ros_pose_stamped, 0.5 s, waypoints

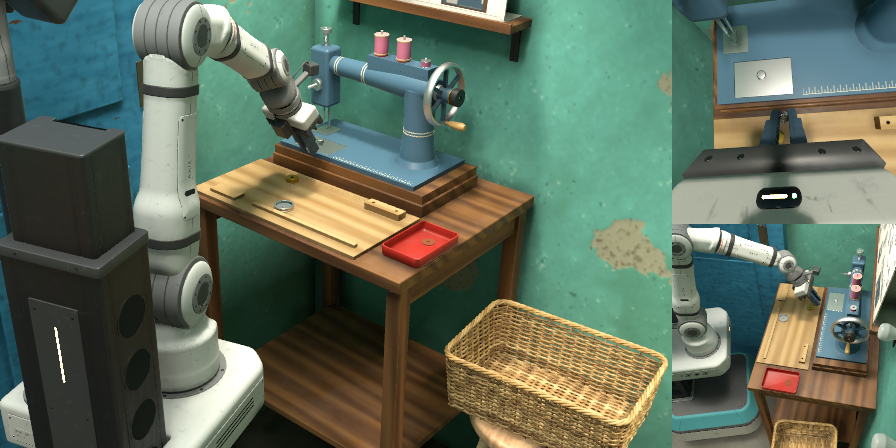R 578 -10 83, 51 -15 -85, -30 -96 -1, 12. Base. Camera -974 -716 793, 82 34 -46, 39 -92 1
pose: {position: {x: 0.5780, y: -0.0102, z: 0.0832}, orientation: {x: 0.951, y: -0.145, z: 0.271, w: 0.036}}
gripper: {position: 0.0124}
base: {forward: 0.0000, left: 0.0000, turn_left: 0.000}

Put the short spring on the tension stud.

pose: {position: {x: 0.6173, y: 0.0230, z: 0.1315}, orientation: {x: 0.832, y: -0.128, z: 0.534, w: 0.075}}
gripper: {position: 0.0088}
base: {forward: 0.0001, left: 0.0000, turn_left: 0.000}
